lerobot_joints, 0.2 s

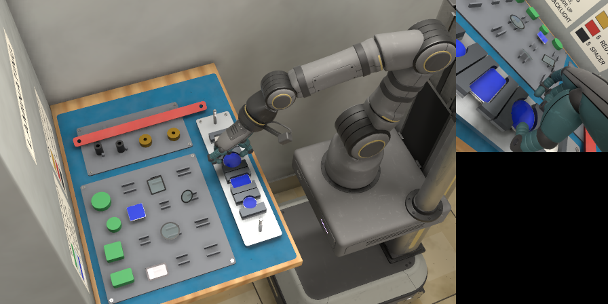R joints 2 -29 -7 137 4 35 -13, 370 -31 852, 0 0 -100, 100 0 0, 28, tips 13 11 91, 13 67 92, 5 37 62. Torso joints 338. Base. Camera 614 655 1980, -18 -52 -83, -94 33 0
{"j1.pos": 2.4, "j2.pos": -29.3, "j3.pos": -7.3, "j4.pos": 137.2, "j5.pos": 4.0, "j6.pos": 35.3, "j7.pos": -12.5, "grip.pos": 35, "thumb_x.pos": 12.9, "thumb_y.pos": 11.3, "thumb_z.pos": 90.6, "index_x.pos": 13.2, "index_y.pos": 67.2, "index_z.pos": 91.6, "middle_x.pos": 5.5, "middle_y.pos": 36.7, "middle_z.pos": 62.0, "t1.pos": 337.7, "forward.pos": 0.0, "left.pos": 0.0, "turn_left.pos": 0.0}

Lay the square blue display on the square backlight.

{"j1.pos": 1.6, "j2.pos": -18.9, "j3.pos": -5.1, "j4.pos": 127.2, "j5.pos": 4.4, "j6.pos": 34.8, "j7.pos": -9.8, "grip.pos": 31, "thumb_x.pos": 12.9, "thumb_y.pos": 13.3, "thumb_z.pos": 90.6, "index_x.pos": 13.2, "index_y.pos": 64.2, "index_z.pos": 90.6, "middle_x.pos": 5.5, "middle_y.pos": 36.7, "middle_z.pos": 61.6, "t1.pos": 337.7, "forward.pos": 0.1, "left.pos": -0.2, "turn_left.pos": 0.0}
